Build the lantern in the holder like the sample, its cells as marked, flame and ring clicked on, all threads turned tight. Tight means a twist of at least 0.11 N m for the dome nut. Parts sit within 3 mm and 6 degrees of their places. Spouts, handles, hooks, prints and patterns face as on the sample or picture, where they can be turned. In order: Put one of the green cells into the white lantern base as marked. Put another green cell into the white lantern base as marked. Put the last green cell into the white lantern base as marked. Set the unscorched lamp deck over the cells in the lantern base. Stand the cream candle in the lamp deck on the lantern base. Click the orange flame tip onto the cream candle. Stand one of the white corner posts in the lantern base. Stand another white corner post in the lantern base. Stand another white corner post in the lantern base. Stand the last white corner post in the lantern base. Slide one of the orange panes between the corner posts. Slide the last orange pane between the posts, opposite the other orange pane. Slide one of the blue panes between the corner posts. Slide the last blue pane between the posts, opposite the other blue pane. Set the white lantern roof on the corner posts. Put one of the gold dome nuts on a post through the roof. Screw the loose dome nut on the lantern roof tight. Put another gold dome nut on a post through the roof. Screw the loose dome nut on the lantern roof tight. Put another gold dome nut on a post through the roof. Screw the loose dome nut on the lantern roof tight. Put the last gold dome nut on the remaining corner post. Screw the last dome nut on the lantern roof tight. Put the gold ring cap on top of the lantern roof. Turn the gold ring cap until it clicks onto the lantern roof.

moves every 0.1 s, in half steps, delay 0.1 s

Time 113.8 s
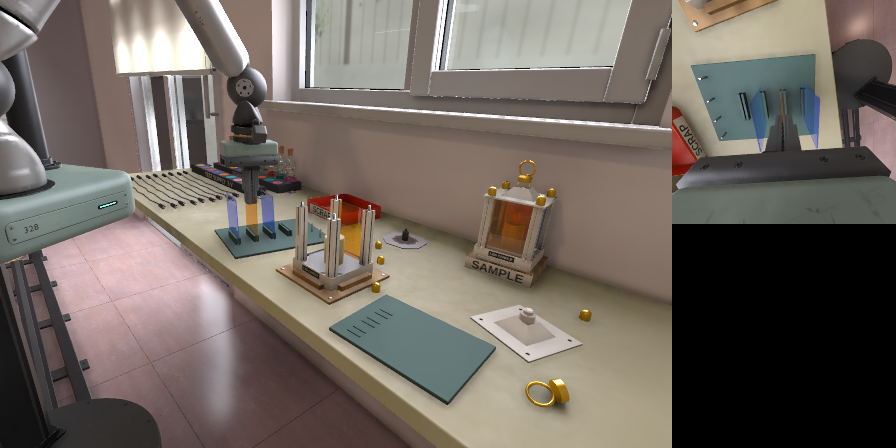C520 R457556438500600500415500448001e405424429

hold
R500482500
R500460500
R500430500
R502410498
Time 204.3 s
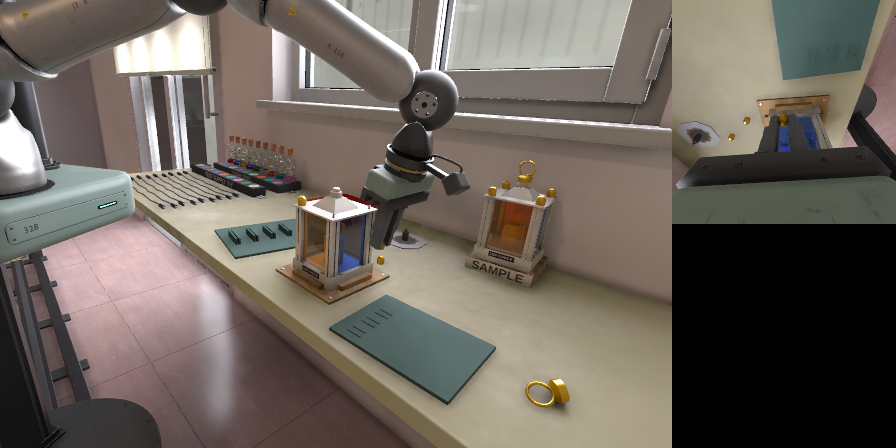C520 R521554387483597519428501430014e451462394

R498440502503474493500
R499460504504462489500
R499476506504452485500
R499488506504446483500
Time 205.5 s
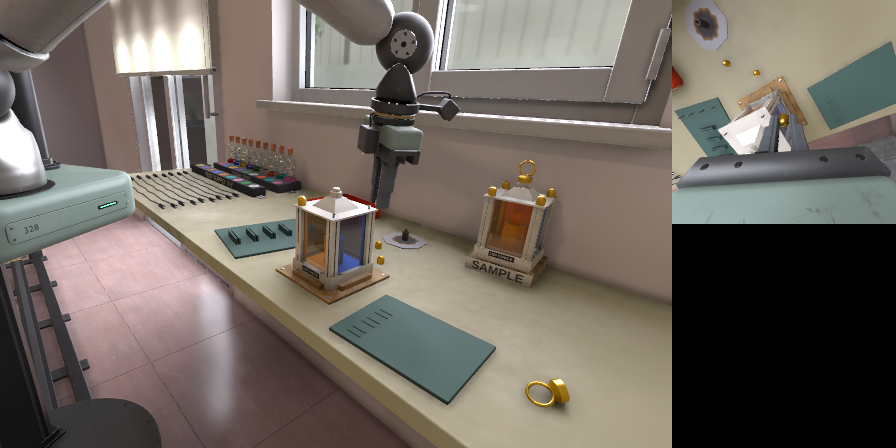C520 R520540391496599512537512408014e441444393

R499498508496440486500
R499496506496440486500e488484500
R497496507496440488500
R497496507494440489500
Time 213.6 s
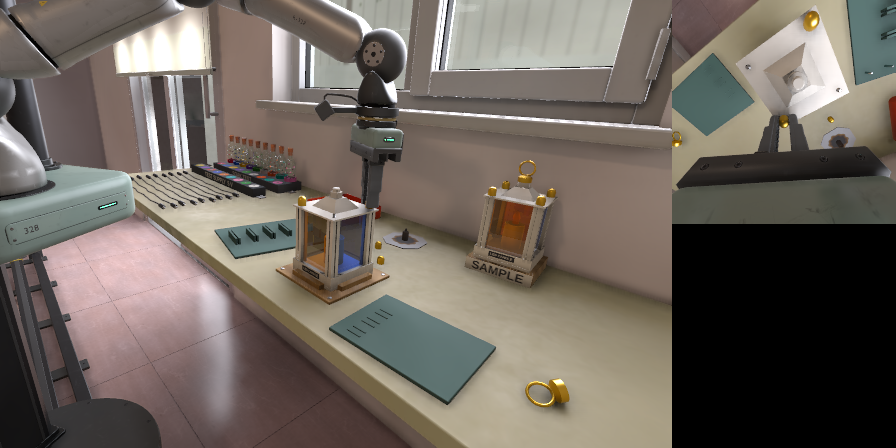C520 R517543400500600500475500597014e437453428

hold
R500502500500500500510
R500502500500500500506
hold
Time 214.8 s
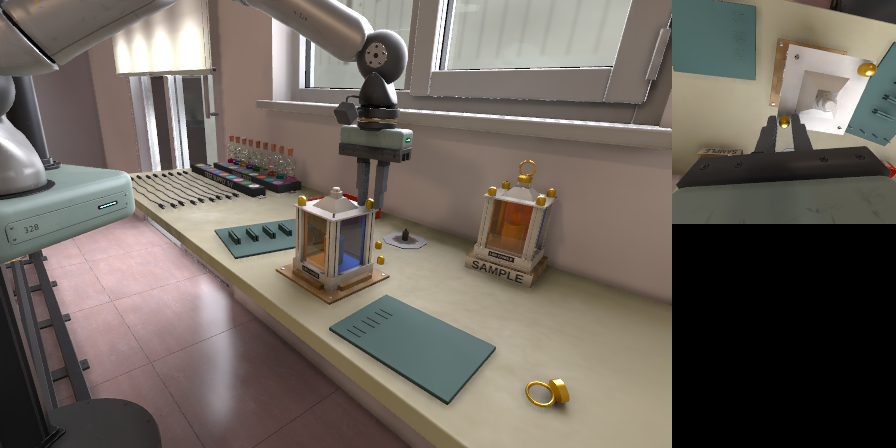C520 R517543400500600500406500535020e437448422

R500500500500390500500
R498500500500392500500e500486476
R500500500500392500500
R500500500500390500500
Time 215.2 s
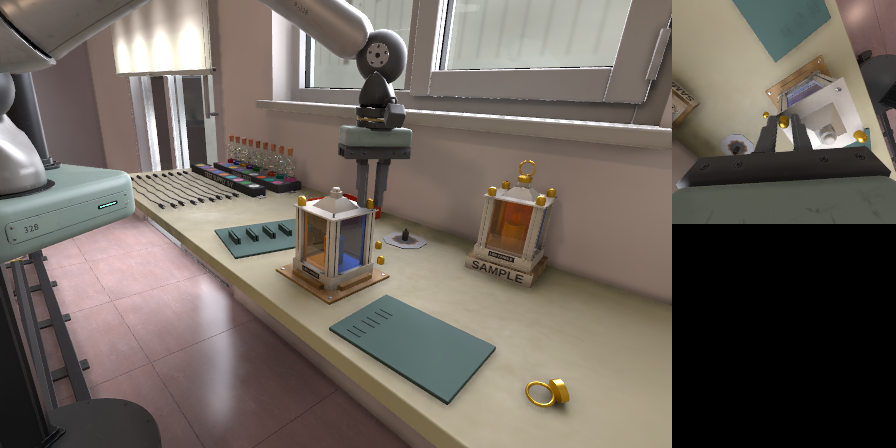C520 R517543400500600500407500464020e437446417

R500500498500390500500
R500500500500390500500
R500500500500392500500
R500500500500392500500
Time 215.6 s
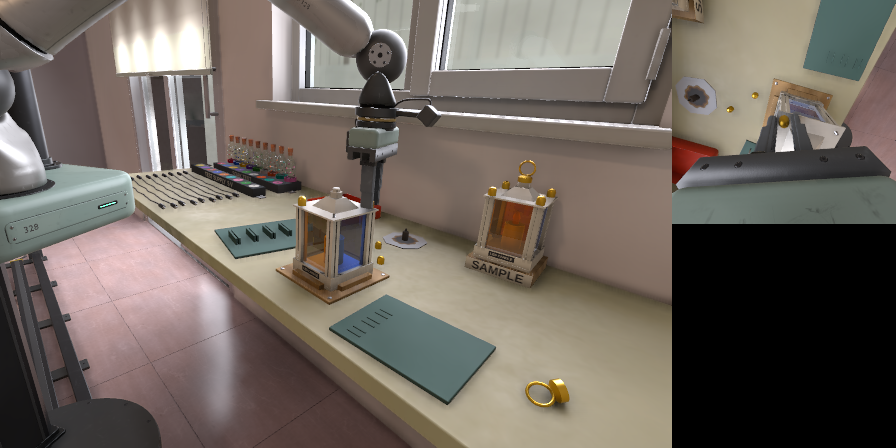C520 R517543400500600500465500406020e438443410

R500500500500390500500e500496474
R500498500500390500500
R500500502500390500500
R500500500500390500500
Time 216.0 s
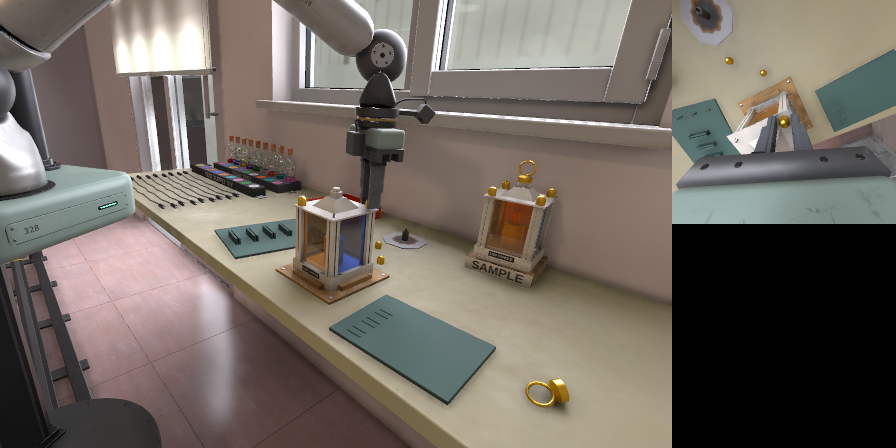C520 R517543400500600500546500411020e438442403

R500500500500392500500
R500500500500392500500
R500500498500390500500
R500500500500390500500
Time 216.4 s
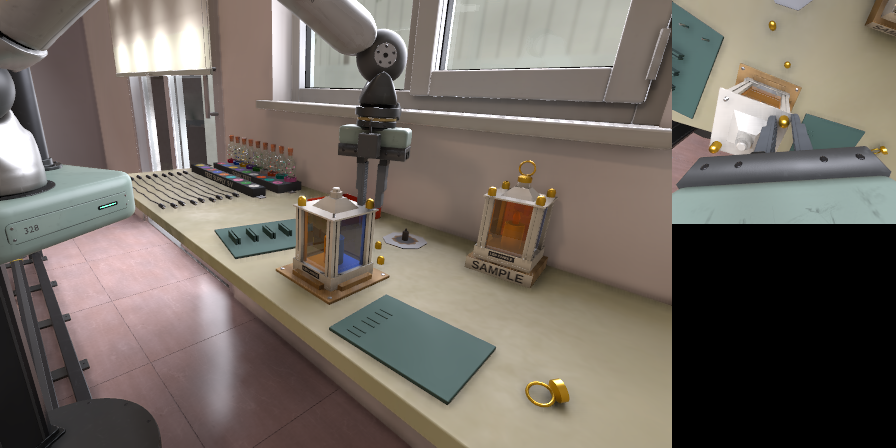C520 R517543400500600500597500475020e438441395

R500500500500392500500
R500500500500392500500e502502475
R500500500500390500500
R500502500500390500500
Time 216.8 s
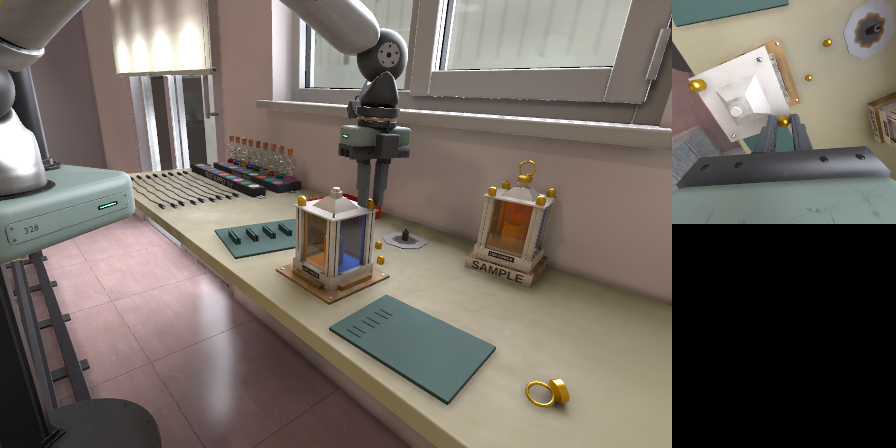C520 R517543400500600500577500564020e439441387

R500502498500392500500
R500500500500398500500
R500498502500436500500
R500500500
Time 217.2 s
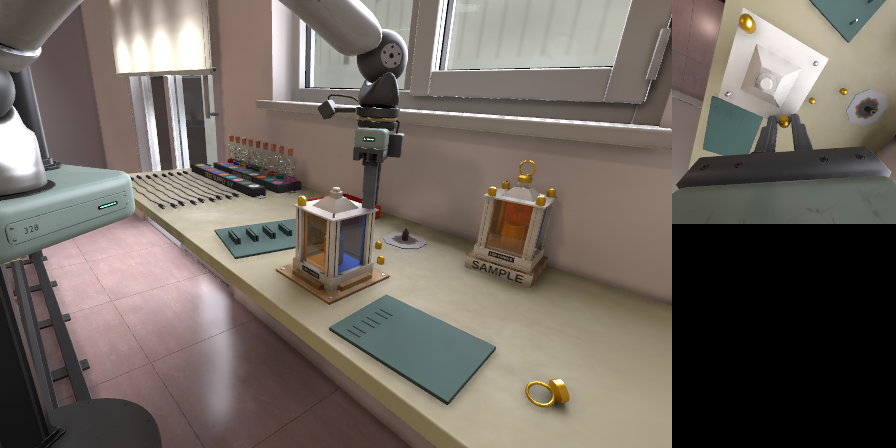C520 R517543400500600500521500598020e439443382

hold
R500500500500500500480
R500500500
hold
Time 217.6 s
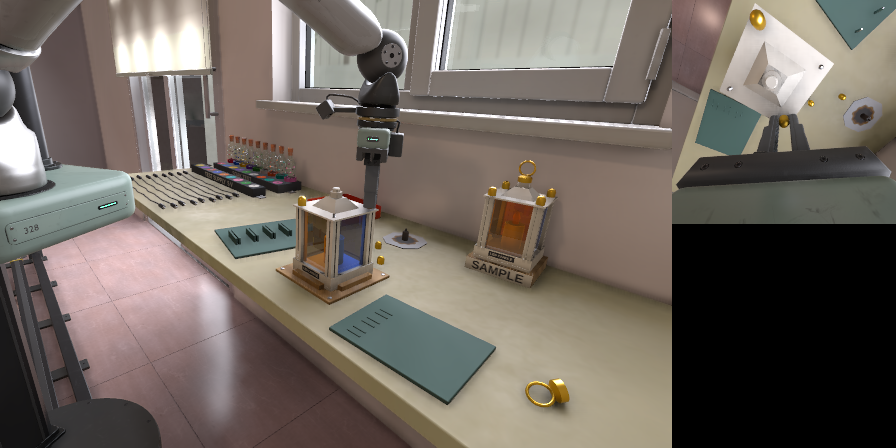C520 R517543400500600500517500598014e439443381

hold
R500500500500508500500
R500500500500548500500
R500500500500588500500
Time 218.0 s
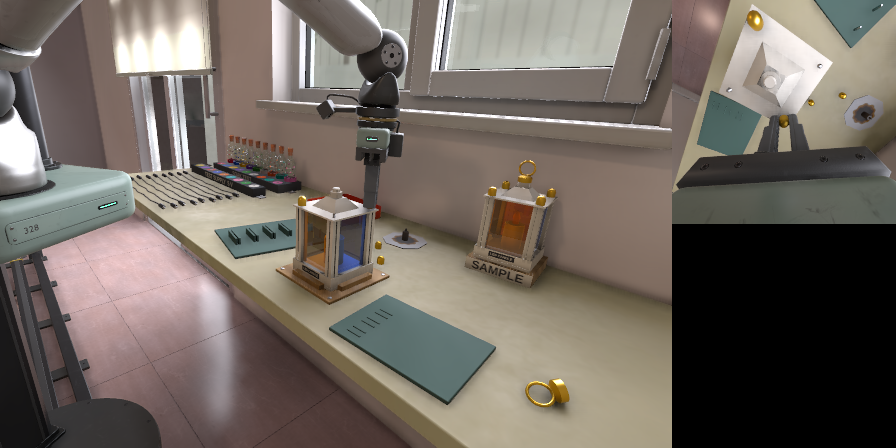C520 R517543400500600500533500594014e439443382

R500500500500606500500
R500500500500608500500
R500500500500610500500e496492539
R500500500500610500500
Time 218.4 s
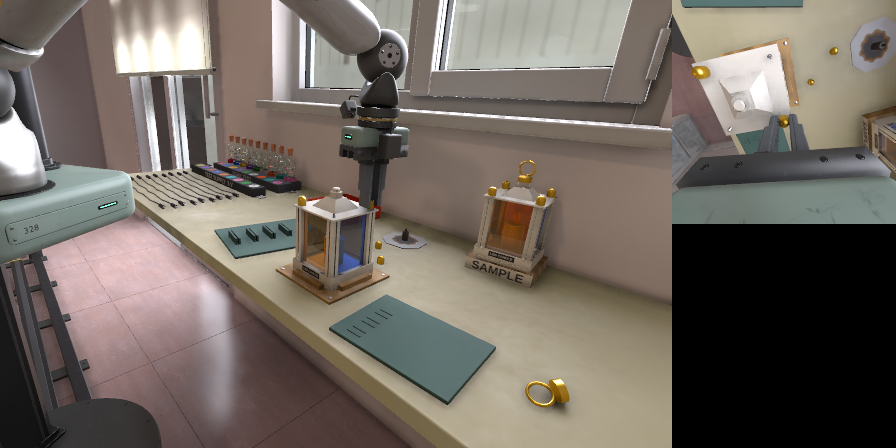C520 R517543400500600501592500540014e439441389

R500500500498610500500
R500500500498610500500
R500500500500608500500
R500500500500608500500
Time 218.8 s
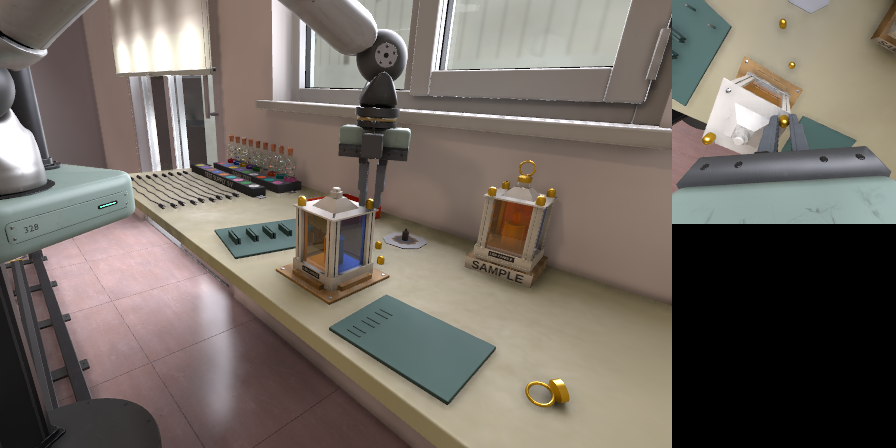C520 R517543400500600500591500459014e438441396

R500500500500610500500
R500500500500610500500
R500500500500610500500
R500500500500610500500e500508538
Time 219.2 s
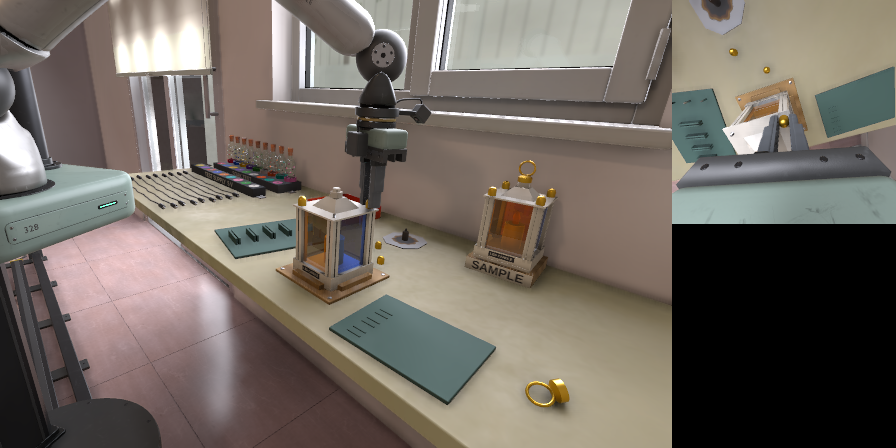C520 R517543400500600500531500405014e438441403

R500500500500608500500
R500500500500608500500
R500500500500610500500
R500500500500610502500
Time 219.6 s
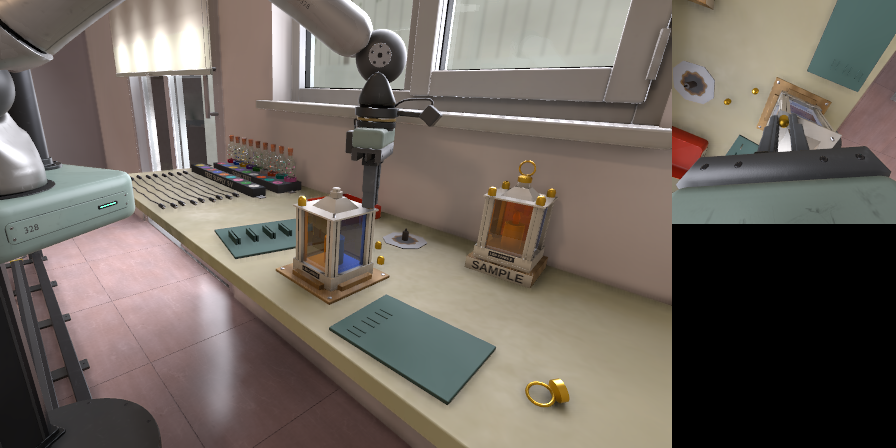C520 R517543400500600500460500409014e437443409

R500500500500610502500
R500500498500610500500
R500500498498610500500e500516538
R500500498498610500500
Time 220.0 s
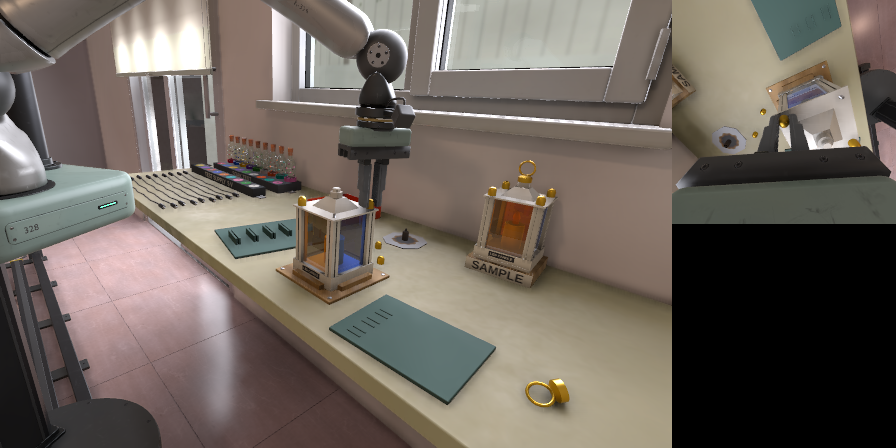C520 R517543400500600501405500469014e437445415

R500500500498608500500
R500500500500608500500
R500500500500610500500
R500500500500610500500
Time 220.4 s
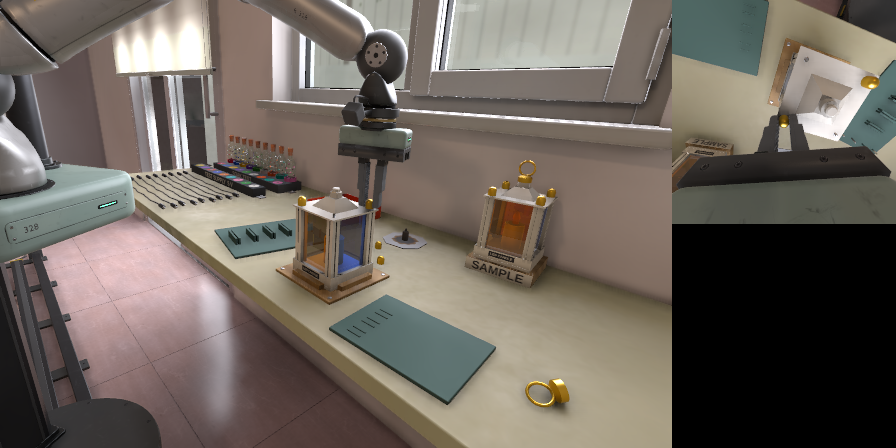C520 R517543400500600500419500559014e437450424

R500500500500610500500e501524532
R500500500500600500500
R500500500498562500500
R500500498498522500500
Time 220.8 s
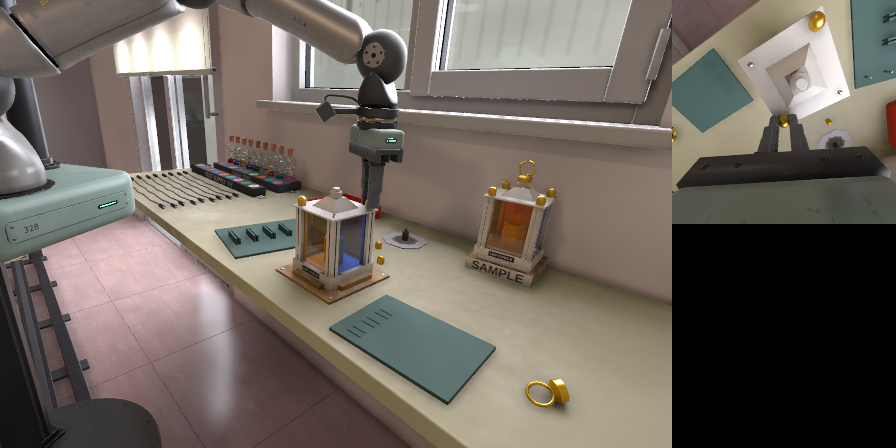C520 R517543400500600500475500597014e437454429

hold
hold
R500500500500500500510
R500500500500500500505
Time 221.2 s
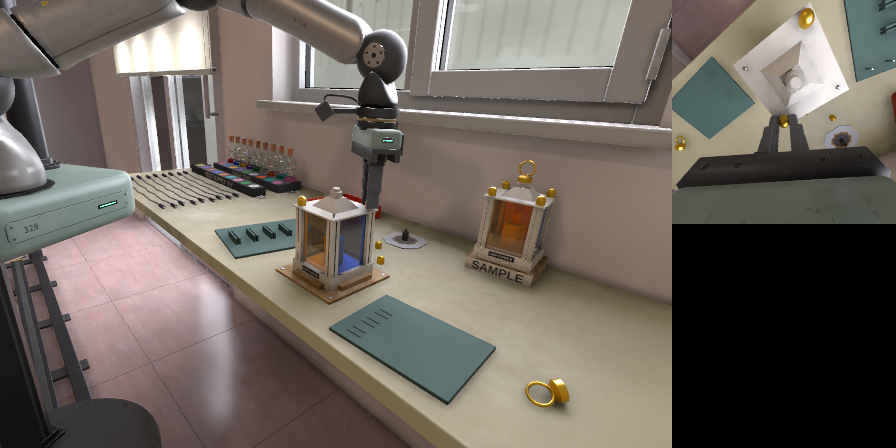C520 R517543400500600500476500597017e438454429

hold
hold
R500500500500474500500
R500500500500430500500
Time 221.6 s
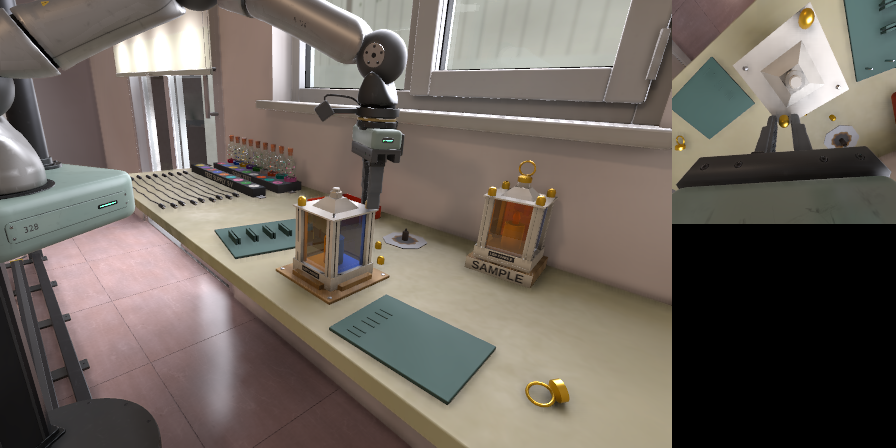C520 R517543400500600500474500596019e438454429

R500500500500400500500
R500500500500392500500
R500500500500390500500e498484476
R500500500500390500500
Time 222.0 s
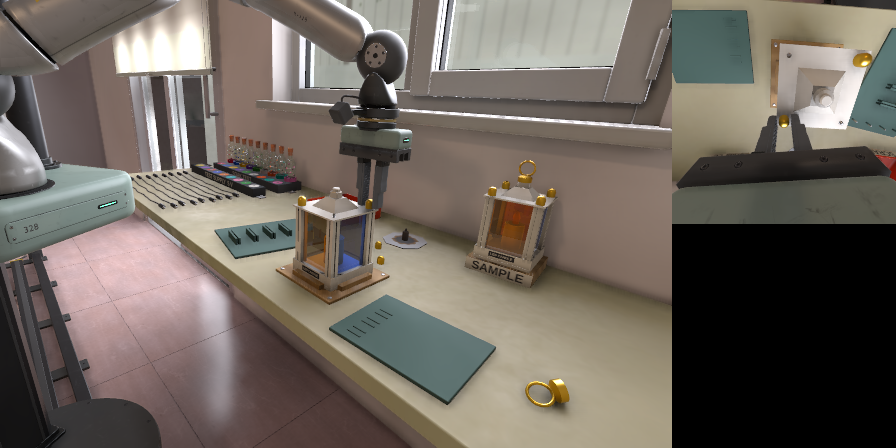C520 R517543400500600500410500544019e437449423

R500500500500392500500
R500500498500390500500
R500500498500390500500
R500500500500390500500
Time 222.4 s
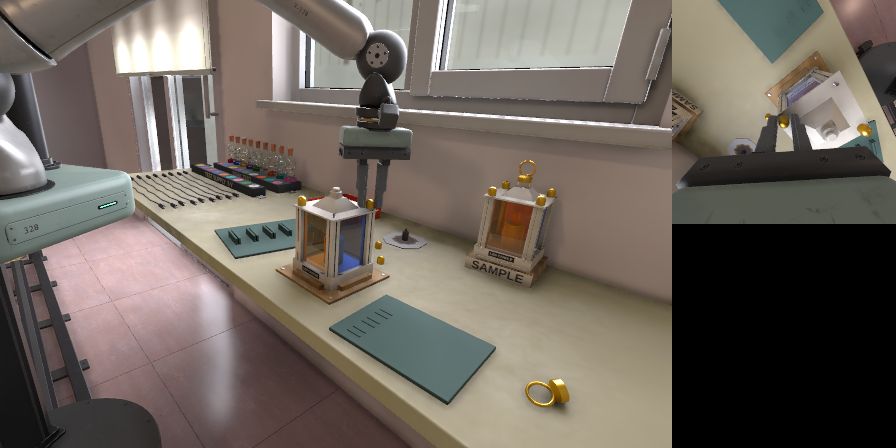C520 R517544400500600500407500463019e437445416

R500498500500390500500
R500500500500390500500e500490474
R500500500500392500500
R500500500500392500500
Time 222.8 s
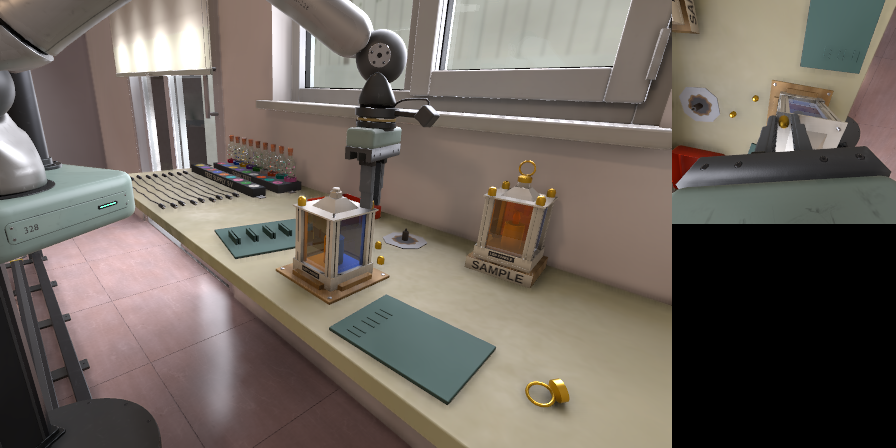C520 R517544400500600500465500406019e437443410

R500500500500392500500
R500500500500390500500
R500500500500390500500
R500500500500390500500
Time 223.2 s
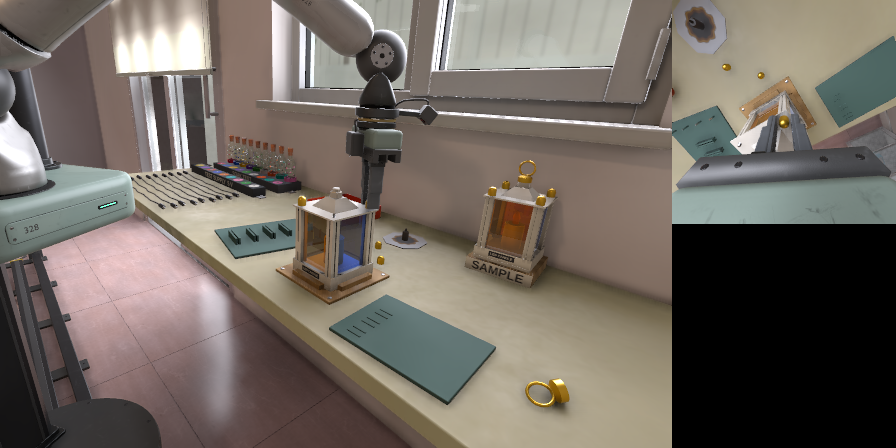C520 R517543400500600500537500407019e438442404

R500500500500390500500
R500500500500390500500e502500475
R500500500500392500500
R500500502500392500500
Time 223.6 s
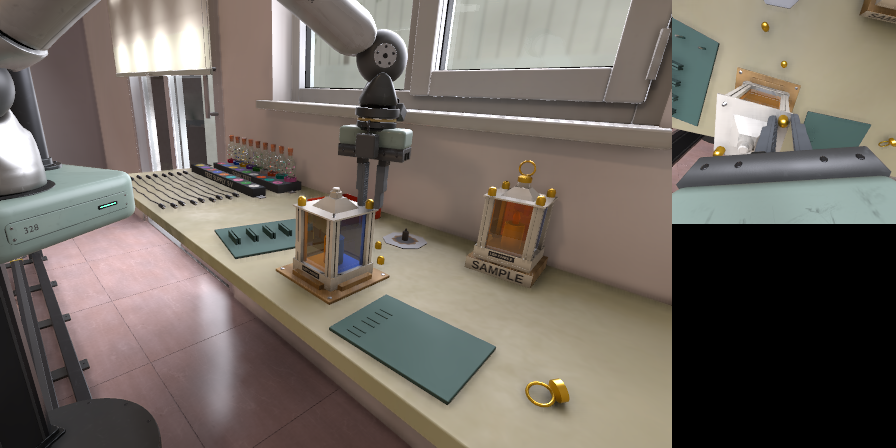C520 R517544400500600500597500475019e438441395

R500500498500390500500
R500500500500390500500
R500500500500392500500
R500500500500392500500
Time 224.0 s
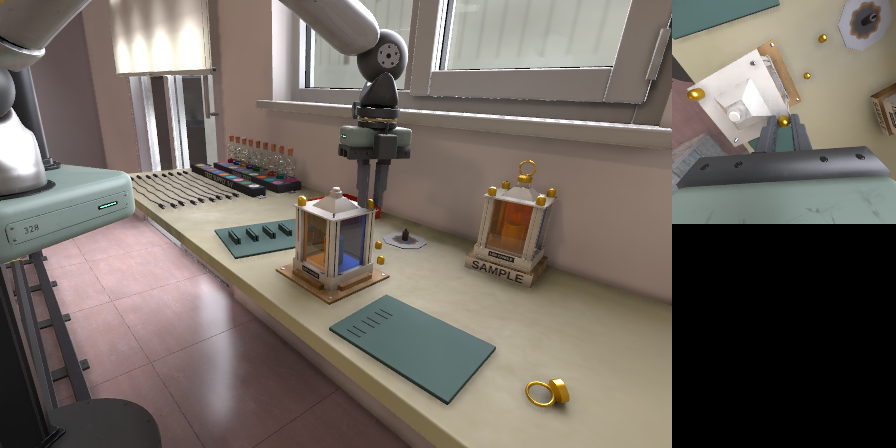C520 R517543400500600500583500555019e439442388

R498502500500390500500
R500500500500390500500
R500500500500416500500
R500500500500460500500
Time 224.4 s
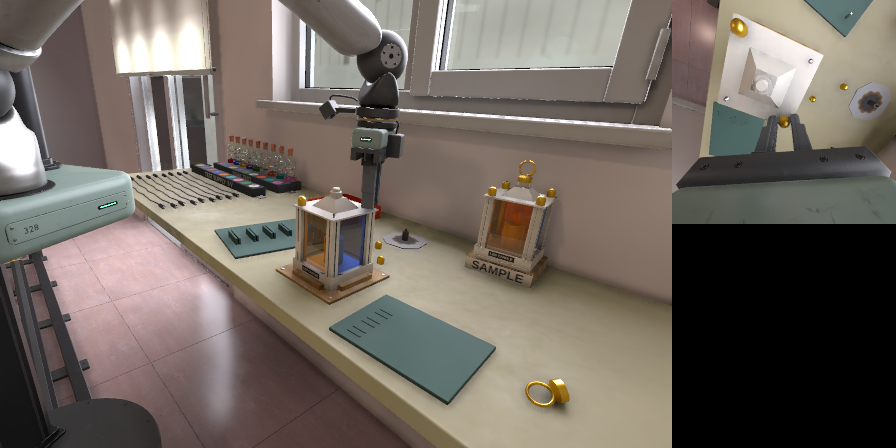C520 R517543400500600500527500596019e439443382

hold
hold
R500500500502502500481
hold
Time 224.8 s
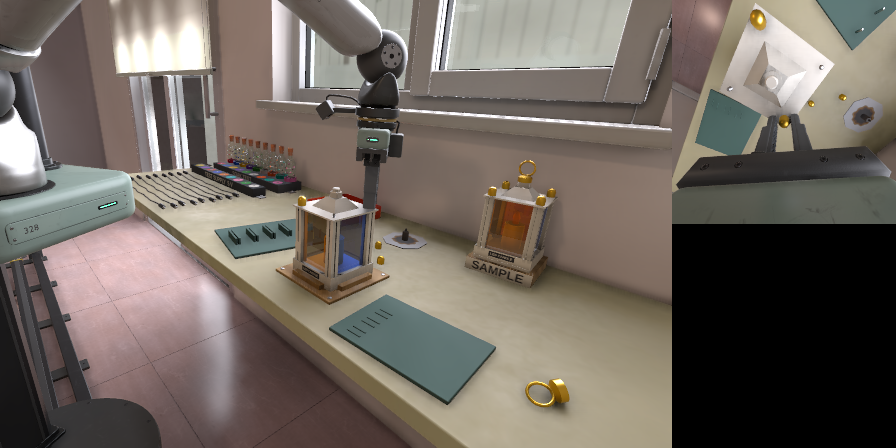C520 R517543400500600500518500598018e439443380

R500500500500500500500
hold
R500500500500524500500
R500500500500570500500e498492529
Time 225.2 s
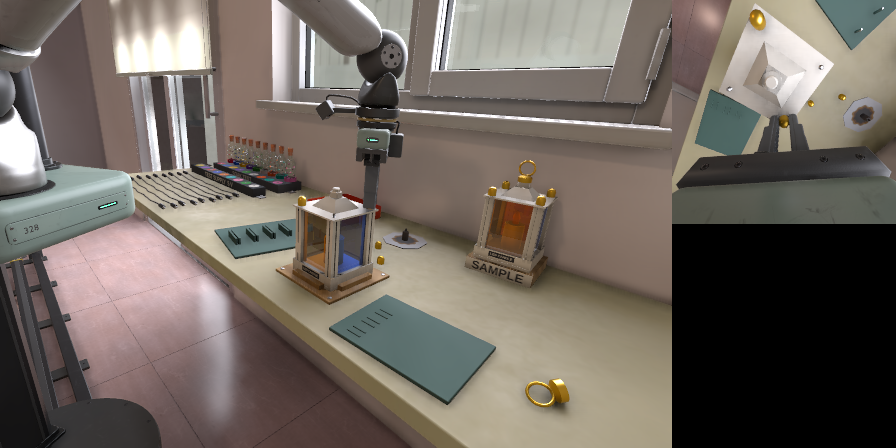C520 R517543400500600500520500598014e439443380

R500500500500600500500
R500500500500608500500
R500500500500610500500
R500500500498610500500
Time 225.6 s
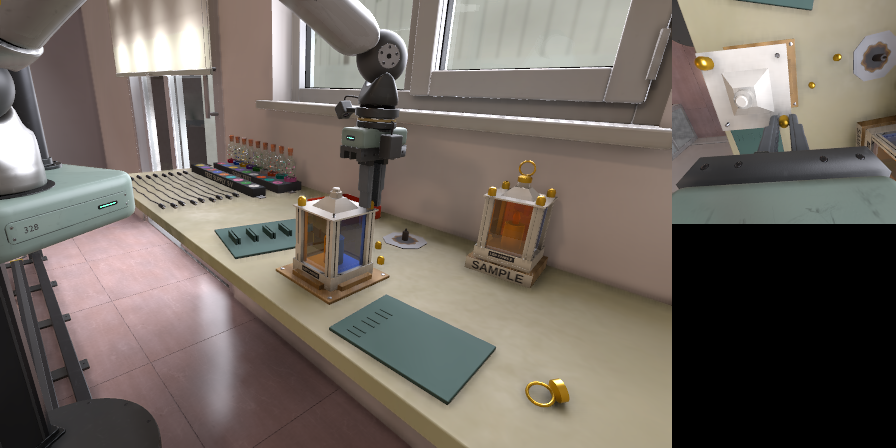C520 R517544400500600501587500550014e439441388

R500500500498610500500
R500500500500610500500
R500500500500608500500
R500500500500608500500
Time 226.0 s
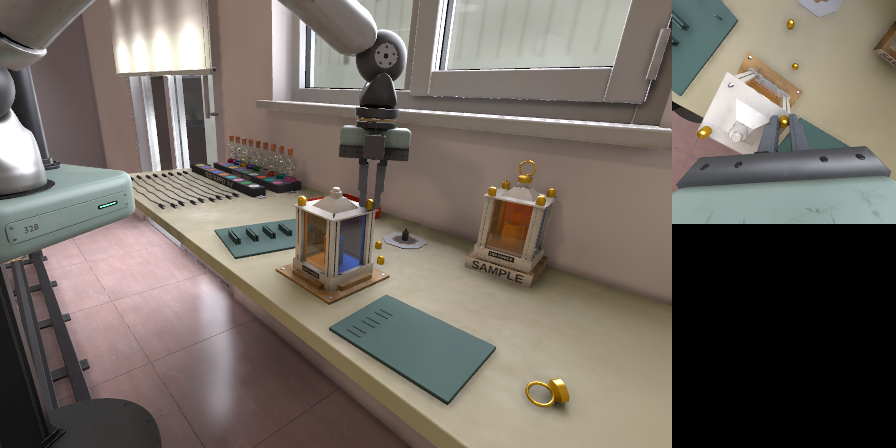C520 R517544400500600500595500469014e438441395

R500500500500610500500
R500500500500610500500e500506538
R500500500500610500500
R500500500500610502500
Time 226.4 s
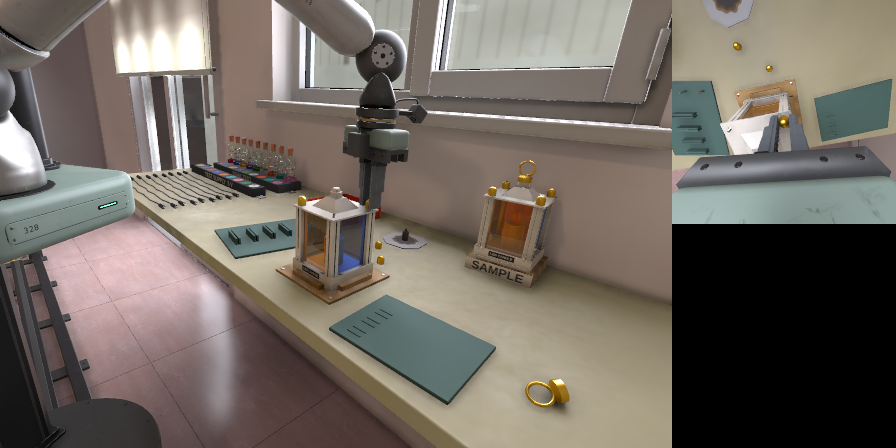C520 R517544400500600500550500413014e438441401

R500500500500608502500
R500500500500608500500
R500500500500610500500
R500500500500610500500
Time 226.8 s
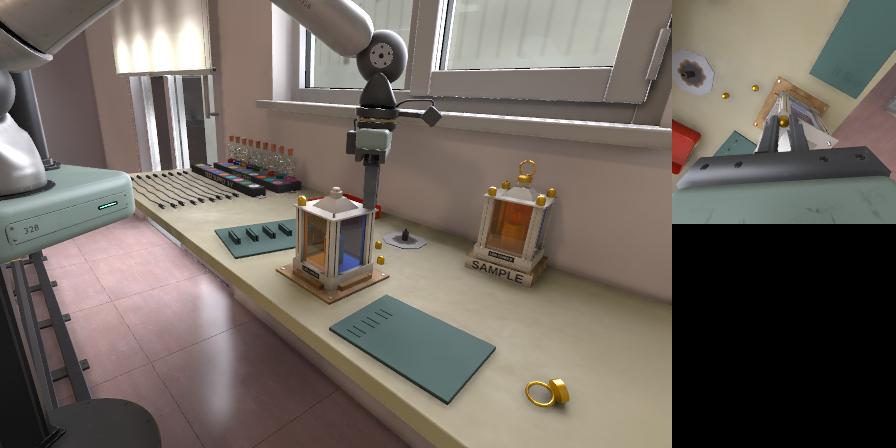C520 R517544400500600500459500409014e438443409

R500500500500610500500e500512538
R500500500500610500500
R500500500498608500500
R500500498498608500500
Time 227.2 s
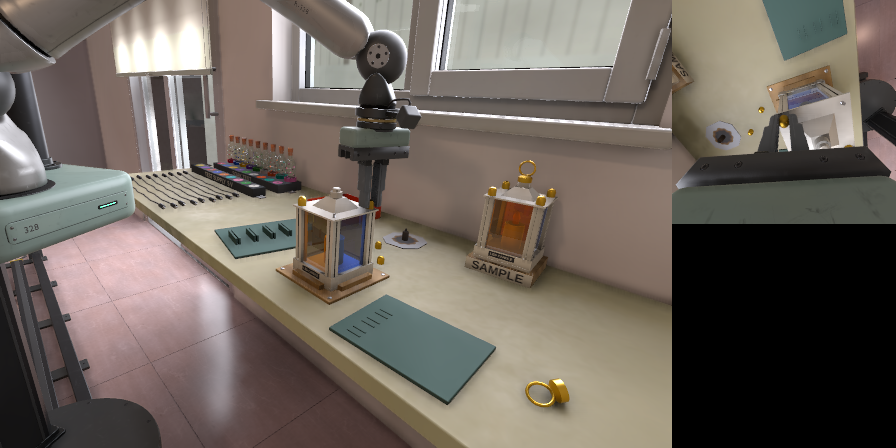C520 R517544400500600500409500459014e437445415

R500500500500610500500
R500500500500610500500
R500500500500610500500
R500500500500610500500e501524534
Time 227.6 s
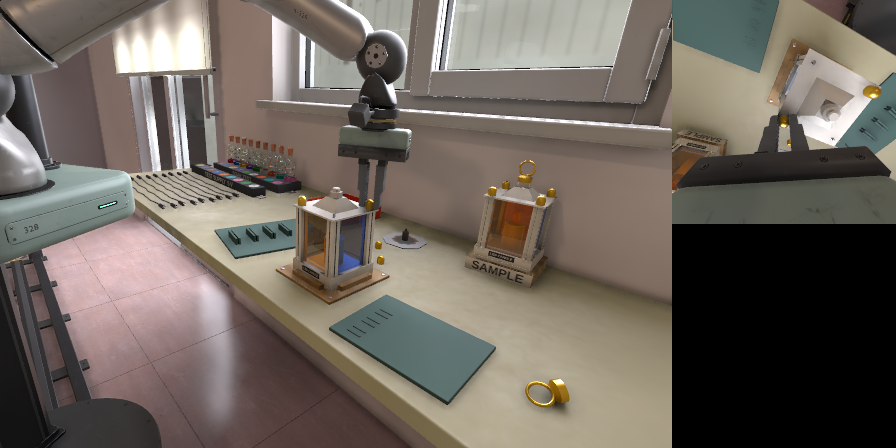C520 R517544400500600500409500541014e437448422

R500500500500608500500
R500500500500606500500
R500500498500582500500
R500500500500540500500
